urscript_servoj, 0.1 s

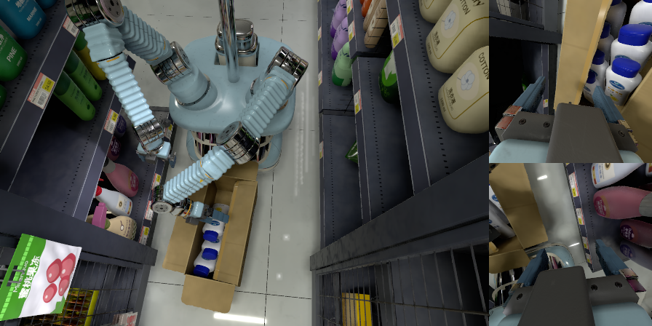R joints -23 17 -18 135 -41 40 45, 370 -227 387, -1 -18 -98, -8 -98 18, 94. L joints -21 85 25 63 -76 99 64, 540 -6 274, 8 73 -68, -7 -68 -73, 94. Torso joints 100. Camera 758 152 1312, -40 -7 -92, -10 99 -3
servoj([-0.4068, 0.2926, -0.3124, 2.3610, -0.7099, 0.7042, 0.7843]) # right
rq_move(0) # right
servoj([-0.3655, 1.4913, 0.4287, 1.0915, -1.3269, 1.7287, 1.1211]) # left
rq_move(0) # left
set_torso([0.100])

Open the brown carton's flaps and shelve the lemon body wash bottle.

servoj([-0.3419, 1.4966, 0.4125, 1.1169, -1.3378, 1.6985, 1.1350]) # left
